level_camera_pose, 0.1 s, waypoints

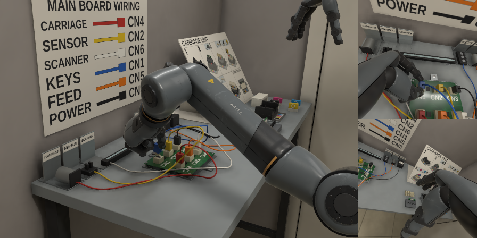R 325 70 876, 0 100 0, -65 0 76, 96, tips 17 -13 122, 29 106 124, 6 107 125, -18 107 121. L -48 317 780, 38 72 58, 92 -34 -17, 2, tips 13 -32 123, 24 -58 125, 6 -45 63, -14 -43 56. Base. Camera 378, 1 31 95, 100 -3 0
R581517469500600500435500576096t500500500i500500500m500500500r500500500 L488579445538572558592466483002t500500500i500500500m500500500r500500500 B500500500

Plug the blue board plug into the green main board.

L488581445537572558592466483000t505482494i499518492
